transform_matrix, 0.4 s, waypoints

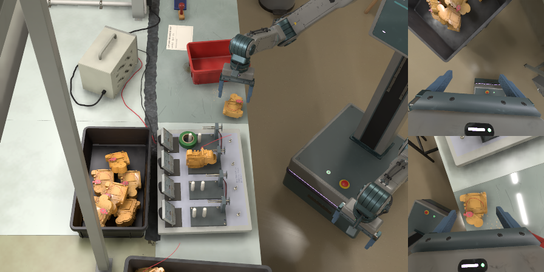R 561 -380 821, 22 14 -97, 54 -84 0, 94. L 724 239 847, 0 0 -100, 0 -100 0, 110. Camera 1577 324 2240, -46 -37 -81, -69 72 6
right matrix: 0.815 0.537 0.219 0.561 0.517 -0.844 0.143 -0.380 0.261 -0.003 -0.965 0.821; gripper: 0.094
left matrix: 1.000 0.000 -0.002 0.724 0.000 -1.000 0.002 0.239 -0.002 -0.002 -1.000 0.847; gripper: 0.110

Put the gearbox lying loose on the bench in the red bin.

right matrix: 0.812 0.541 0.220 0.572 0.522 -0.841 0.143 -0.371 0.262 -0.001 -0.965 0.770
left matrix: 1.000 0.000 -0.001 0.724 0.000 -1.000 0.001 0.239 -0.001 -0.001 -1.000 0.847
